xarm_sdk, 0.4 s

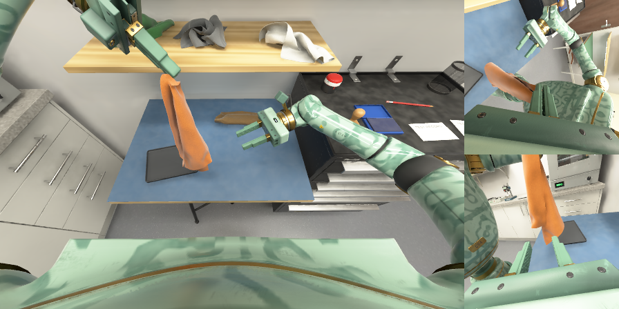R 416 -34 1005, -32 92 -25, 95 33 0, 41. L 401 107 1228, -28 -66 -69, -57 -46 68, 2. Base. Head 0 58. Camera 128 0 1381, 53 0 -85, 0 -100 0
right.set_servo_cartesian([416.4, -34.1, 1004.8, -179.8, -75.5, 108.8])
right.set_gripper_position(317)
left.set_servo_cartesian([401.0, 107.2, 1227.9, 135.6, -14.2, -37.2])
left.set_gripper_position(15)
base.move(0.0, 0.0, 0.0)
head.move(-0.1, 58.0)

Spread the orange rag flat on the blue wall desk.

right.set_servo_cartesian([415.9, -39.3, 1004.1, -180.9, -74.9, 113.1])
right.set_gripper_position(286)
left.set_servo_cartesian([395.8, 113.3, 1226.0, 129.5, -10.5, -29.8])
left.set_gripper_position(0)
base.move(-0.1, 0.0, 0.0)
